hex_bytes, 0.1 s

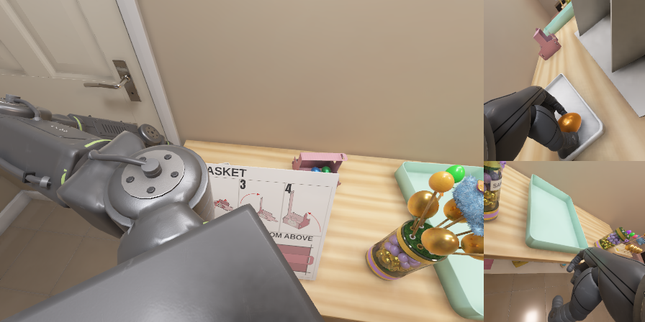R 516 480 -98, -7 99 -7, 72 10 69, 28, tips 13 11 91, 13 68 92, 5 36 62, -9 33 56, -18 33 50. L -180 606 446, 0 100 0, -98 0 -18, 16, tips 13 -18 104, 13 -58 105, 6 -36 55, -8 -34 49, -18 -33 45. Base. Head 62 50. Camera 631, 0 77 64, 100 0 0

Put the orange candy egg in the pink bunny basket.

800800800800800800A618008008008008008008008008008008008008008008007FF7FA754800800800FBF8008008008008008008007F37F27F57F57F17FA7F27F1800800800800800
